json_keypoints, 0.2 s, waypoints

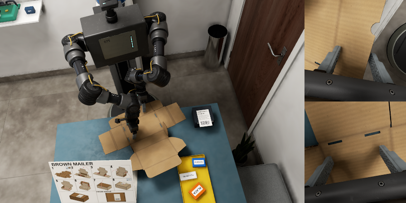R 512 -76 29, 2 -18 -98, -99 -12 0, 96. L 364 39 9, 43 -12 -90, -90 -11 -42, 60. Base. Camera 1265 -56 1489, -53 10 -84, 29 95 -7
{"right": {"points": [509.5, -55.2, 147.2, 570.1, -69.4, 29.3, 454.9, -83.5, 28.9]}, "left": {"points": [312.2, 53.8, 116.0, 327.6, 34.8, -8.1, 399.7, 43.8, 25.3]}, "base": [0.0, 0.0, 0.000]}

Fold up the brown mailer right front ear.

{"right": {"points": [509.9, -62.1, 149.2, 567.2, -54.3, 29.0, 452.0, -68.3, 29.3]}, "left": {"points": [311.5, 52.2, 116.2, 327.0, 33.4, -7.9, 399.1, 42.3, 25.5]}}
